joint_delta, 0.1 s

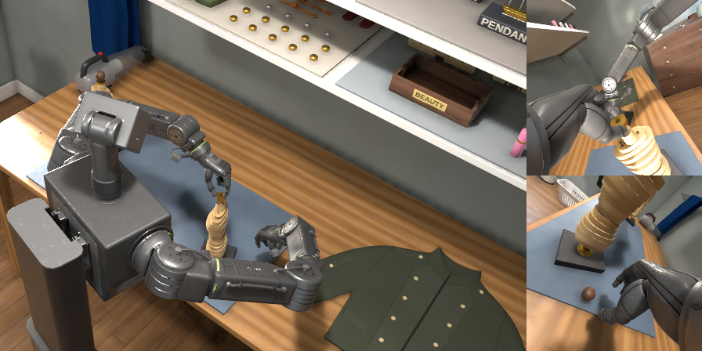R joints 72 37 -100 81 113 -44 -63, 509 -93 104, 0 0 -100, -1 100 0, 28, tips 13 11 104, 12 67 105, 5 36 63, -8 34 56, -18 33 50. L joints 65 51 -67 128 82 -48 15, 406 21 322, -9 -35 -93, -49 83 -26, 10, tips 13 -24 104, 13 -55 105, 6 -37 57, -8 -35 51, -18 -34 46. Torso joints 802. Base. Camera -421 -879 1596, 53 48 -70, 74 -66 11

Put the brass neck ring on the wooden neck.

Ri500500500m500500500r500500500l500500500 L498500498504486501509490t500496499i500504499m500500500r500500499l500500500 B500500500
